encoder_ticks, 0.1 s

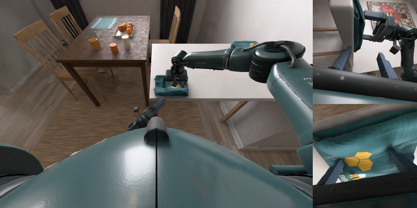R joints 87 17 -113 66 -93 60 -127, 592 -108 802, 20 -1 -98, 1 100 -1, 108. L joints -2 2 -25 81 141 -32 -63, 465 -35 799, 68 -69 23, -31 0 95, 61. Torso joints 368. Base. Head 0 54. Camera 102 0 1286, 58 0 -81, 0 -100 0
3041,2238,759,2800,995,2731,606,108,2030,2071,1762,2966,3654,1685,1337,61,368,0,0,2048,2048,2666

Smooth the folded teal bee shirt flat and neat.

3040,2237,759,2799,995,2730,606,108,2037,2080,1743,2962,3699,1695,1302,61,368,0,0,2048,2049,2666
